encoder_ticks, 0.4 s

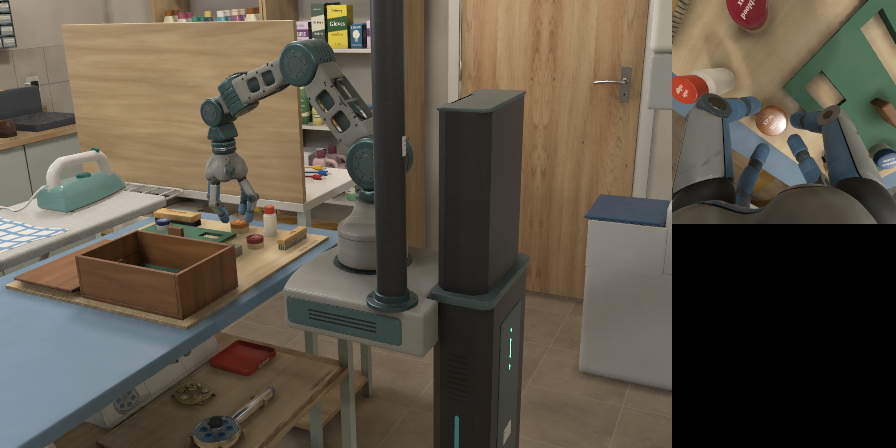R joints 70 -68 33 88 2 59 -3, 551 -178 57, -1 -2 -100, 100 -1 -1, 55, tips 0 -53 158, 24 0 157, 0 20 157, -43 0 158. Torso joints 574. Base. Camera -558 1188 584, 48 -82 -31, -87 -49 -4
2842,1275,2423,3053,2073,2721,2011,55,0,-53,158,24,0,157,0,20,157,-43,0,158,574,0,0,2048

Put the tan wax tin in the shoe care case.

2843,1273,2445,3066,2071,2686,2008,55,0,-54,157,24,0,157,0,20,157,-43,0,158,574,0,0,2048
